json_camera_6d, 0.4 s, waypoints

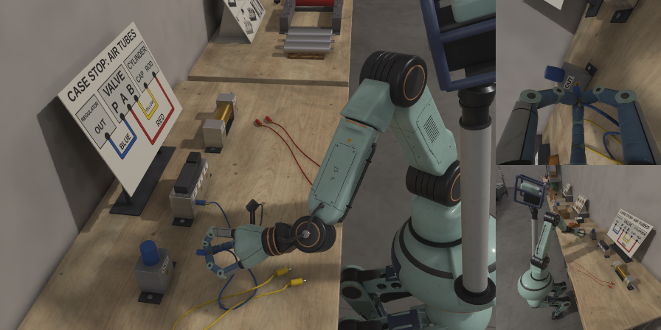R -90 194 1009, -88 23 42, 41 80 44, 7, tips 0 -11 132, 11 6 133, -10 5 133. Base. Camera 856, -6 -79 -61
{"arm": {"position": [-0.090, 0.194, 1.009], "rotation": [0.235, -0.560, 0.795, 0.415, 0.797, 0.439], "gripper": 0.007, "thumb": [0.000, -0.011, 0.132], "index": [0.011, 0.006, 0.133], "middle": [-0.010, 0.005, 0.133]}, "base": [0.000, 0.000, 0.000]}

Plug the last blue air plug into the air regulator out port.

{"arm": {"position": [-0.122, 0.236, 1.020], "rotation": [0.074, -0.618, 0.783, 0.436, 0.726, 0.532], "gripper": 0.000, "thumb": [0.000, -0.004, 0.127], "index": [-0.003, -0.001, 0.123], "middle": [0.003, -0.002, 0.123]}, "base": [0.000, 0.000, 0.000]}
